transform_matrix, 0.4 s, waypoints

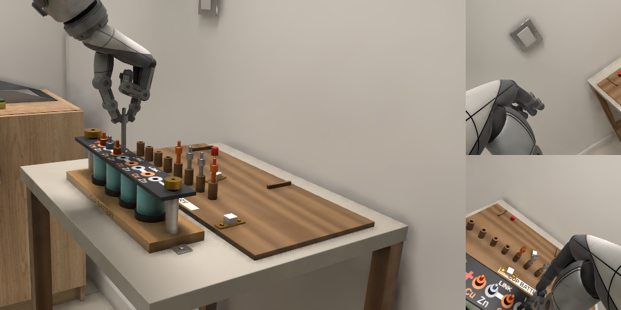R 473 -93 155, 2 0 -100, 100 -2 2, 2, tips 16 37 134, 18 61 136, 7 48 68, -12 46 60. L 539 342 305, 0 0 -100, -100 0 0, 104, tips 9 10 133, 25 -112 135, 6 -113 135, -11 -113 131. Base. Camera 111 -868 343, 58 76 -28, 81 -59 7
right matrix: 0.018 1.000 0.021 0.473 1.000 -0.018 -0.001 -0.093 -0.001 0.021 -1.000 0.155; gripper: 0.002; thumb: 0.016 0.037 0.134; index: 0.018 0.061 0.136; middle: 0.007 0.048 0.068; ring: -0.012 0.046 0.060
left matrix: 0.000 -1.000 -0.002 0.539 -1.000 0.000 -0.001 0.342 0.001 0.002 -1.000 0.305; gripper: 0.104; thumb: 0.009 0.010 0.133; index: 0.025 -0.112 0.135; middle: 0.006 -0.113 0.135; ring: -0.011 -0.113 0.131
base: 0.000 0.000 0.000

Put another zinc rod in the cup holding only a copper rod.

right matrix: 0.014 1.000 0.009 0.472 1.000 -0.014 -0.001 -0.093 -0.001 0.009 -1.000 0.143; gripper: 0.000; thumb: 0.018 0.051 0.129; index: 0.020 0.047 0.130
left matrix: 0.000 -1.000 -0.002 0.540 -1.000 0.000 -0.001 0.342 0.001 0.002 -1.000 0.305
